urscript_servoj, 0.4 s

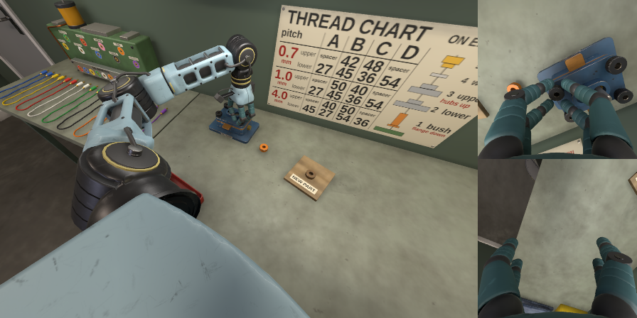R joints 168 50 -147 116 -47 87 172, 376 -249 270, -1 0 -100, 66 75 -1, 112, tips 19 -66 131, 19 66 131, -19 66 131, -19 -66 131. L joints 52 73 -44 97 -100 100 99, 457 422 92, 0 0 -100, 18 98 0, 9, tips 18 13 131, 19 -13 131, -19 -13 131, -19 13 131. Torso joints 683. Base. Head 47 52. Camera 104 55 515, 42 44 -79, 73 -68 0
servoj([2.9320, 0.8673, -2.5588, 2.0245, -0.8190, 1.5124, 3.0010]) # right
rq_move(0) # right
set_thumb([0.019, -0.066, 0.131]) # right
set_index([0.019, 0.066, 0.131]) # right
set_middle([-0.019, 0.066, 0.131]) # right
set_ring([-0.019, -0.066, 0.131]) # right
servoj([0.9034, 1.2679, -0.7677, 1.6881, -1.7396, 1.7446, 1.7221]) # left
rq_move(234) # left
set_thumb([0.018, 0.013, 0.131]) # left
set_index([0.019, -0.013, 0.131]) # left
set_middle([-0.019, -0.013, 0.131]) # left
set_ring([-0.019, 0.013, 0.131]) # left
set_torso([0.683])
set_base([0.000, 0.000, 0.0000])
set_head([0.8165, 0.9163])

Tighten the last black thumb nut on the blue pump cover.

servoj([2.9317, 0.8663, -2.5581, 2.0239, -0.8182, 1.5126, 3.0012]) # right
servoj([0.8884, 1.2660, -0.7612, 1.6857, -1.7462, 1.7380, 2.8458]) # left
rq_move(249) # left
set_thumb([0.018, 0.008, 0.131]) # left
set_index([0.019, -0.008, 0.131]) # left
set_middle([-0.019, -0.008, 0.131]) # left
set_ring([-0.019, 0.008, 0.131]) # left
set_base([0.000, 0.000, -0.0007])
